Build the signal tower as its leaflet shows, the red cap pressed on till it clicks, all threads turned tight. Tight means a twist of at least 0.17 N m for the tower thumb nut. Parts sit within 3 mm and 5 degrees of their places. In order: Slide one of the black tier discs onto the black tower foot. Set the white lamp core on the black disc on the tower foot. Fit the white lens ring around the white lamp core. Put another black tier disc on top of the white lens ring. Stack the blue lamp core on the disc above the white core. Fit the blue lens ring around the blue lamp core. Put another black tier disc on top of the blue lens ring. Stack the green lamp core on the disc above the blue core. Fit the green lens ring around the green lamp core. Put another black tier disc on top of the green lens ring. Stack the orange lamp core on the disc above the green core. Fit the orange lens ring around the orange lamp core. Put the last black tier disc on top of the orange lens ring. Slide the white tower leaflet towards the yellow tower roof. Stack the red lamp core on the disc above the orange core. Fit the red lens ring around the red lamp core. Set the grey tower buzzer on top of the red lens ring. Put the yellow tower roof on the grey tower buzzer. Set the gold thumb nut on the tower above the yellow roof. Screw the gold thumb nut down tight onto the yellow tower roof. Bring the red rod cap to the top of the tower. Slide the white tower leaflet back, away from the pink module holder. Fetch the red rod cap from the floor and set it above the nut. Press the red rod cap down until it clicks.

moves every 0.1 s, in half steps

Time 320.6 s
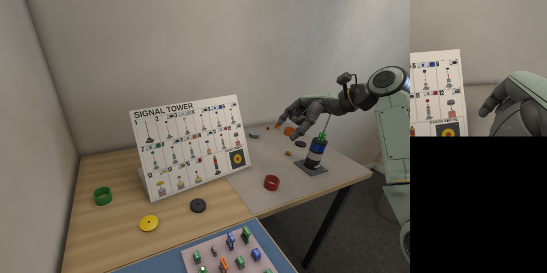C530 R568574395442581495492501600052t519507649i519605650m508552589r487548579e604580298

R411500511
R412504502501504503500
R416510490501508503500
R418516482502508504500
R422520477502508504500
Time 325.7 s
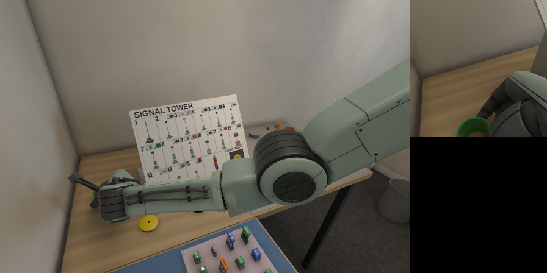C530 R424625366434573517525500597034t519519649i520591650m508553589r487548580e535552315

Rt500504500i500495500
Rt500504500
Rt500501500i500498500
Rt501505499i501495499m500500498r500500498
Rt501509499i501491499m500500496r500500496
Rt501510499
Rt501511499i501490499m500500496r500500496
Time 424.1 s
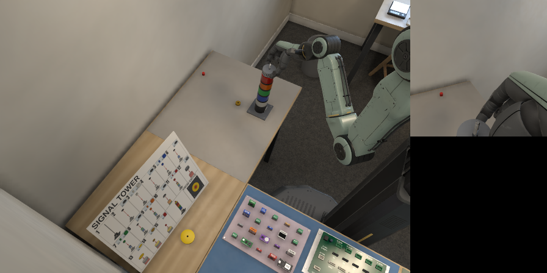C558 R563726468458590492481500598030t520522648i519588650m508554576r487551567e617715370

R500516500500500500500
hold
hold
Rt500513498
R499504498t500511499i501490499
Rt499500502i500502502m500499502r500500501
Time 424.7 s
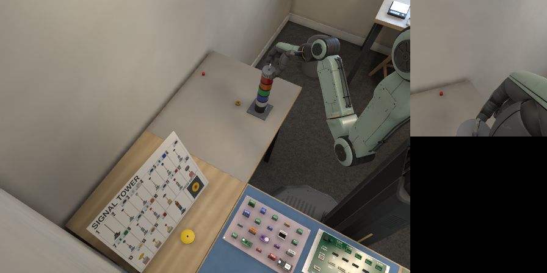C558 R563727468458590492481500598030t520522649i519589650m508554576r487551567e617715369

Rt500489503i500521502m500499506r500499504
R500504500t500471500i500529499m500498509r500497508
Rt500470498i500531496m500499510r500497509
Rt500477497m500500507r500498508
Rt500488497m500500505r500500505
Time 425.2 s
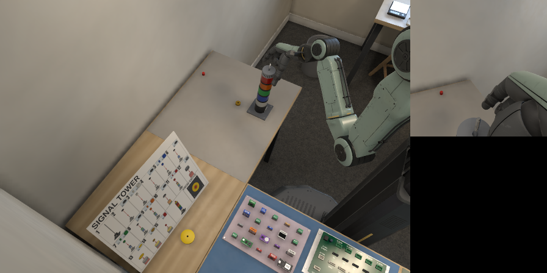C558 R563728468458590492481500598079t519490648i519623648m508552588r487548578e617715369

hold
Rm500500501
hold
hold
hold
R502480493t500506502i500494502
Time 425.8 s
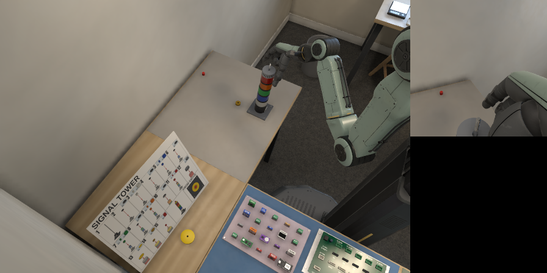C558 R563728468458590492481500598083t520487647i519624648m508552589r487549579e617715369

R500458483t500510502i500490502
R480448465t500513501i500487501
R457446446t500512500i500488500
R440454433t500509500i500490500
R433464427t500509500i500490498
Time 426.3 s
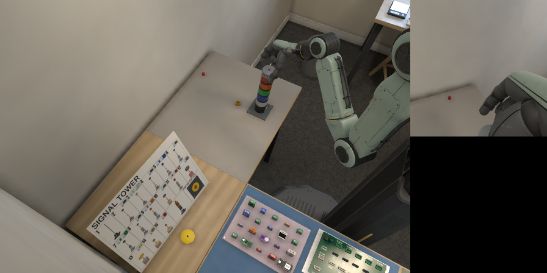C558 R555715457458591492482500598058t520503649i519608650m508552589r487549579e618715368

R434478429t500509499i500489492
R435490433t500510493i501491489
R437500432t501510488
R439506432t501505495i500499500
R441514431t500502504i501495498m500500498r500500498
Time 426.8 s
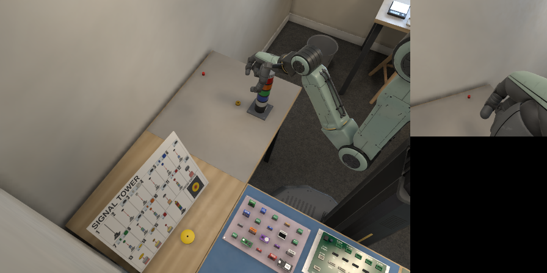C558 R537713437458591492482500598037t521517640i520595640m508552589r487549579e621715367

R443522430500498500500t500499500i500499498m500500501r500500501
R443526430t499501497i499500500m500500501r500500501
R444532428t499505495i499499502m500500499r500500499
R444538423t500508496i501494500m500499496r500500496
R447544420t500508497i501492498
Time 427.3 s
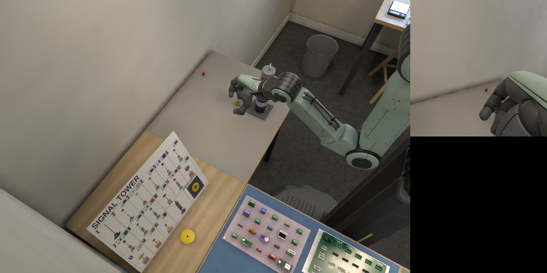C558 R521720417459591493481500598032t520521640i520591640m508552588r487549578e624715368

R448548417m500500496r500500496
R450552416m500500496r500500497
R452552416t500492499i499508500m500501504r500500504
R456552416
R460554415498498501500t500493499i499507499
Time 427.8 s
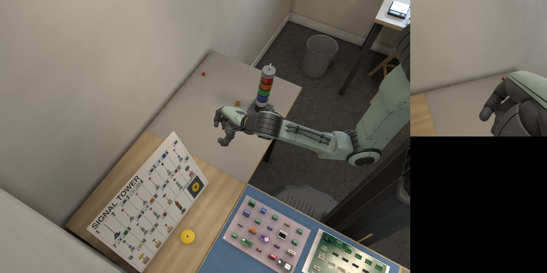C558 R508735394459591493481499598033t520520637i520592639m508552588r487548578e622715370

R464556413i500502499r500500502
R466556412
R469556411
R471554410
R475556409
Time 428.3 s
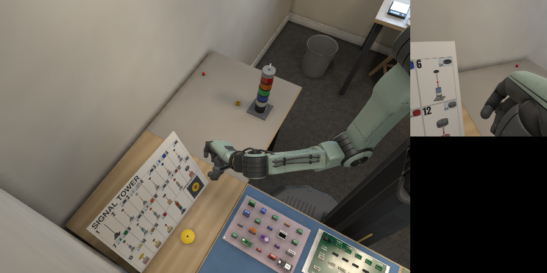C558 R499750369458591493481499598036t520518636i520594638m508552589r487548580e613715369

R479554407
R481554407
R481554407
R482554406
R485554407
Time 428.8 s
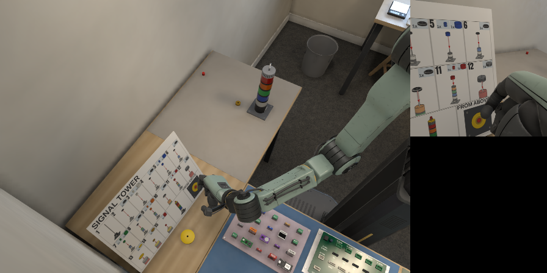C558 R493765343458590493481499598036t520518636i520594638m508552589r487548580e601714361

R486554409497500499500
R485552413
R487548428
R490542446
R492526469
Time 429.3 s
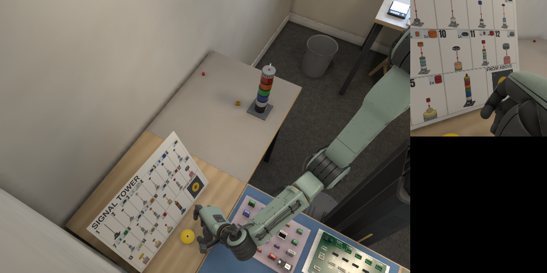C558 R489779322458590492481500598036t520518636i520594638m508552589r487548580e589709348

hold
R500500500
hold
hold
R491510499
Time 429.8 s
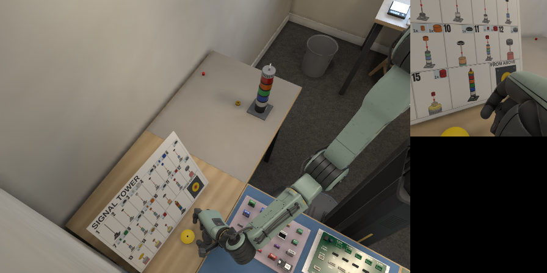C558 R489781321458591492481500598036t520518636i520594638m508552589r487548580e588708347

R480526497
R475532497
R475532497
R478530498
R482524498
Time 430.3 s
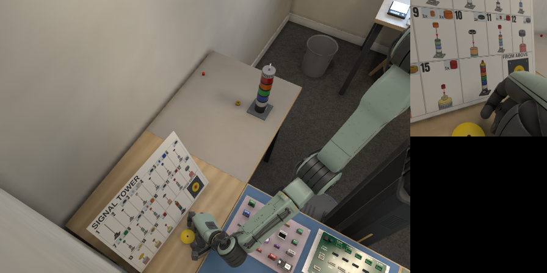C558 R483789320458591492481500598036t520518636i520594638m508552589r487548580e579704342

R487518499
R490512497
R496508500
hold
hold
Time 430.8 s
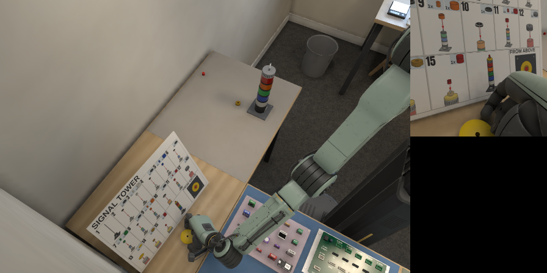C558 R480792320458591492481500598036t520518636i520594638m508552589r487548580e575701340

hold
hold
R497502499t501503496i501498496
R497504497t502505493i502495493
R497504499t502505493
R498506501t501504496i501496497
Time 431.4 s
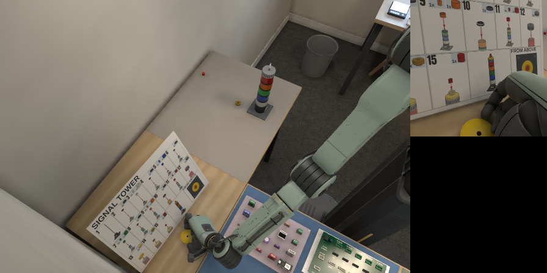C558 R480793319459591492481500598029t522522630i522590631m508552589r487548580e574701339

R496506500t500503499i500496499
R497504499
Rt500498502i500499499
R500502500t500502501i501496498m500500499r500500499
Rt500506500i501492498m500500496r500500496
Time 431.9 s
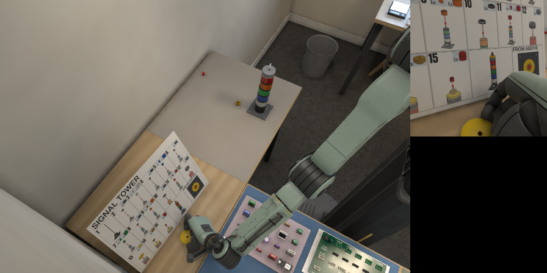C558 R479794319458591492481500598028t522523630i522587630m508552589r487548580e573699338

Rt500508499
R501492502t500509498i501492498m500500496r500500496
R501482502t500510497i501491497m500500496r500500497
R504468509i502490497m500500496r500500497
R507454517t501510496m500500496r500500497
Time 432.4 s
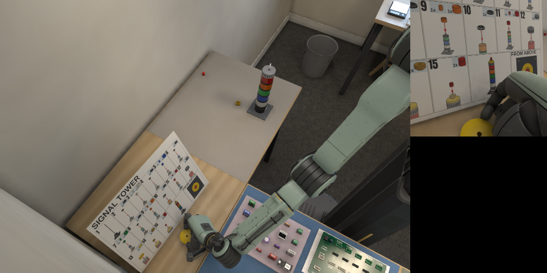C558 R480791319459591491481500598027t522523631i522587631m508553583r487548574e576702341

R514450531m500500496r500501497
R519448544
R520450552m500500497r500501497
R524448561
R529448574502502499500m500501497r500501497
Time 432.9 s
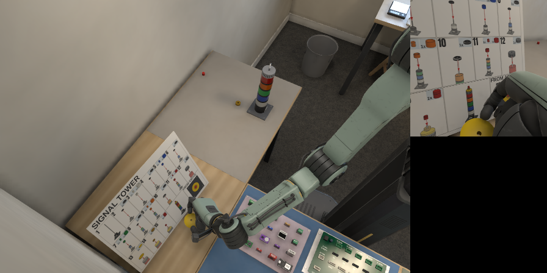C558 R485776332459591491481501598027t522524630i523587631m508553578r487550570e590710353

R534448581
R536448587
R538448592r500502499
R536450593
R536452593
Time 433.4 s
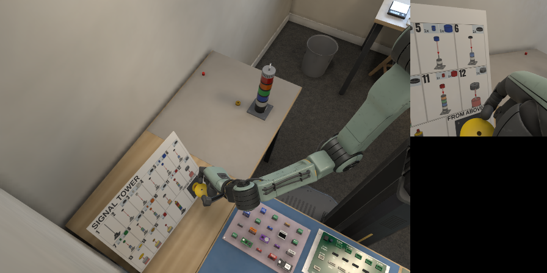C558 R495761356459591491481501598028t522524630i523587631m508554576r487552567e607715366

R536454593
R536454593
R538454592
R538454592
R536454593
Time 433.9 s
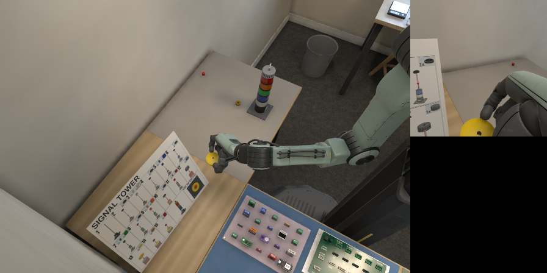C558 R505748381459591491481501598028t522524630i523587631m508554576r487552567e622715371

R536454593
R538456592
R539456594
R541458594
R543460588
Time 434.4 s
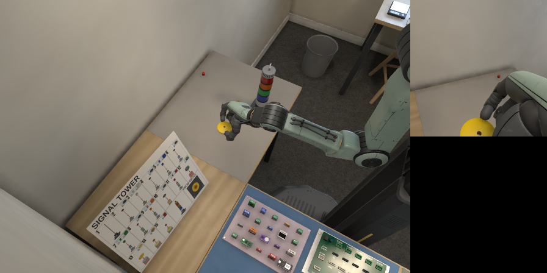C558 R516736407459591491481501598028t522524630i523587631m508554576r487552567e629714368

R544464584
R545466581
R548466580
R552466578
R553468574
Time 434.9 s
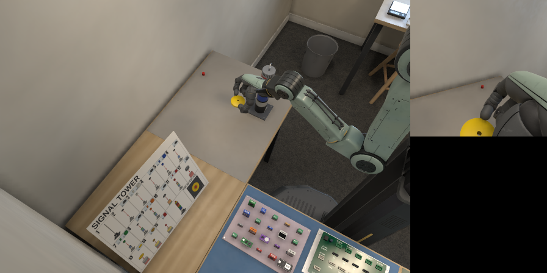C558 R529726430459591491481501598028t522524630i523587631m508554576r487552567e627714363

R554468573
R556468572
R559466574
R561468573
R563468574500500500500
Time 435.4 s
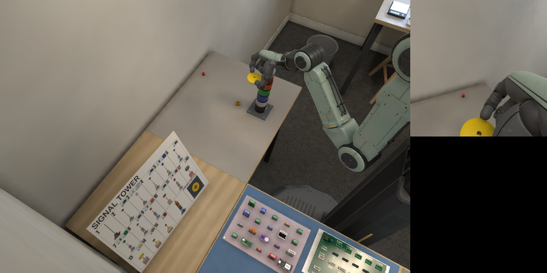C558 R545717450459591492481500598028t522524630i523587631m508554576r487552567e619715367

R563472574
R562478570
R550492556
R534508538
R518512519
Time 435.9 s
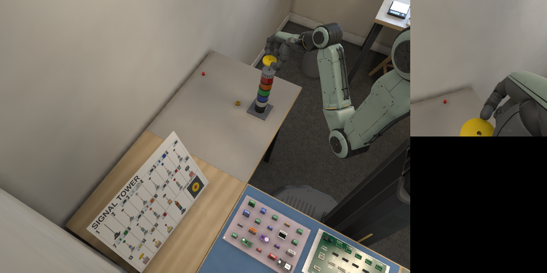C558 R560714466458590491481501598028t522524630i523587631m508554576r487552567e615715377

R507504506
R500500500
hold
hold
R501506502i501491497
